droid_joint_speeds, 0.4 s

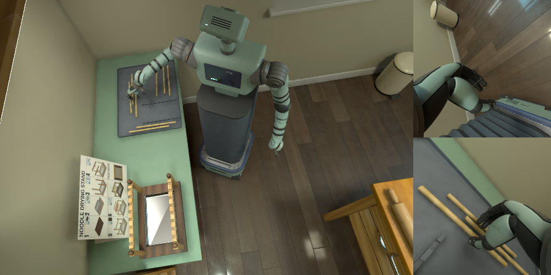R joints -39 28 30 105 36 -60 58, 126 -607 847, 0 1 -100, 49 -87 0, 29, tips 13 19 105, 18 60 106, 3 60 105. L joints -12 16 -10 46 38 -68 148, 38 354 555, 5 -40 -92, 79 -55 28, 30, tips 13 -18 104, 17 -61 105, 3 -60 105. Torso joints 369. Base. Camera 824 275 2300, -36 -20 -91, -36 93 -6

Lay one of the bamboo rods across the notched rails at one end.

[0.00, 0.00, 0.00, 0.00, 0.00, 0.00, 0.00, 0.72, 0.000, 0.004, 0.000, 0.000, -0.007, 0.000, 0.000, -0.006, -0.001, 0.00, 0.00, 0.00, 0.00, 0.00, 0.00, 0.00, 0.63, 0.000, 0.000, 0.000, 0.000, 0.000, 0.000, 0.000, 0.000, 0.000, 0.000, 0.000, 0.000, 0.000]
